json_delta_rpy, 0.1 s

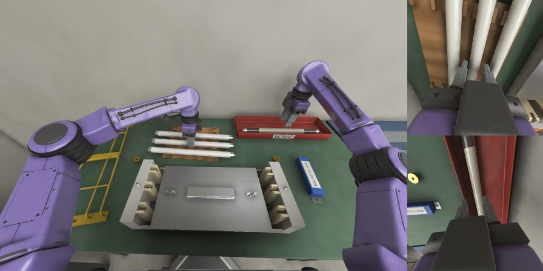R 618 -378 83, 0 0 -100, 100 -2 0, 35. L 539 51 36, 0 0 -100, -100 9 0, 36. Base. Head 0 46. Camera 132 0 489, 70 0 -72, 0 -100 0

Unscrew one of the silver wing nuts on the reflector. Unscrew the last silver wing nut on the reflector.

{"right": {"position": {"x": -16.6, "y": 13.2, "z": 3.6}, "grip": 0.32}, "left": {"position": {"x": -17.1, "y": 4.2, "z": 10.5}, "grip": 0.32}}
